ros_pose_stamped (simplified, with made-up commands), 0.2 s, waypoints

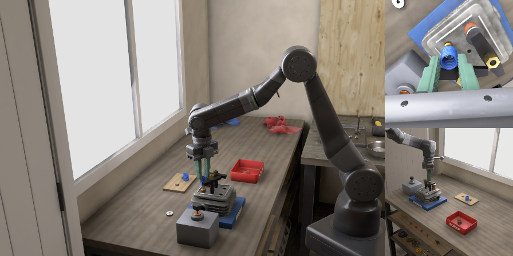R 466 342 163, 0 0 -100, 5 -100 0, 25. Base. Camera -633 1105 785, 79 -52 -31, -56 -83 -4
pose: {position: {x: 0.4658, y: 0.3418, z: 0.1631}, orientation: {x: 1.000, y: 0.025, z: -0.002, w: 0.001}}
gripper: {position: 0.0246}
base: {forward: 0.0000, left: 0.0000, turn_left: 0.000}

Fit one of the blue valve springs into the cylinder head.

pose: {position: {x: 0.4657, y: 0.3417, z: 0.1482}, orientation: {x: 1.000, y: 0.025, z: -0.002, w: 0.000}}
gripper: {position: 0.0001}
base: {forward: 0.0001, left: 0.0000, turn_left: 0.000}
